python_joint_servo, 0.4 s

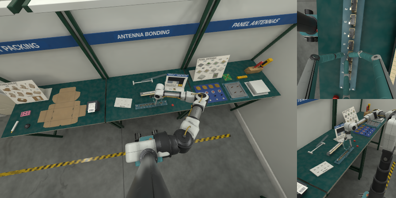R joints 70 48 -97 112 78 -74 92, 466 -171 46, -13 9 -99, 88 -45 -16, 18, tips 0 -16 200, 13 7 198, -15 8 200. Torso joints 458. Base. Camera 37 -18 1160, 41 -6 -91, -16 -99 0
arm.servo_j([1.224, 0.842, -1.692, 1.951, 1.362, -1.286, 1.600])
arm.gripper.move(0.018)
arm.move_thumb(0.000, -0.016, 0.200)
arm.move_index(0.013, 0.007, 0.198)
arm.move_middle(-0.015, 0.008, 0.200)
torso.move(0.458)
base.move(0.000, 0.000, 0.000)

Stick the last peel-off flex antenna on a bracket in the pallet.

arm.servo_j([1.272, 0.709, -1.738, 1.853, 1.416, -1.444, 1.660])
arm.gripper.move(0.021)
arm.move_index(0.015, 0.010, 0.201)
arm.move_middle(-0.014, 0.008, 0.200)
torso.move(0.457)
